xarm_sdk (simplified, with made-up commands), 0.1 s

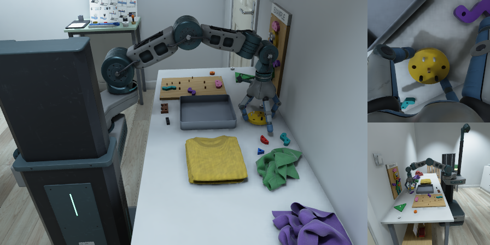R 200 -622 24, 0 0 -100, 10 -100 0, 83, tips 0 -50 157, 118 0 144, 0 51 157, -117 0 144. Base. Camera -801 -298 644, 84 -2 -54, -4 -100 -3
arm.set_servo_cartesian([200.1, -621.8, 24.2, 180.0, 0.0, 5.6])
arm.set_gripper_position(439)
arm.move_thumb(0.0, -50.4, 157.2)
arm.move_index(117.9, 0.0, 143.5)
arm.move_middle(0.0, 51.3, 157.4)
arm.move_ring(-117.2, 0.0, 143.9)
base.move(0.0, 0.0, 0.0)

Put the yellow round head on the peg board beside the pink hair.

arm.set_servo_cartesian([209.5, -616.0, 54.0, 180.0, 0.0, 7.1])
arm.set_gripper_position(359)
arm.move_thumb(0.0, -39.5, 155.2)
arm.move_index(110.9, 0.0, 148.5)
arm.move_middle(0.0, 33.6, 154.4)
arm.move_ring(-110.2, 0.0, 148.9)
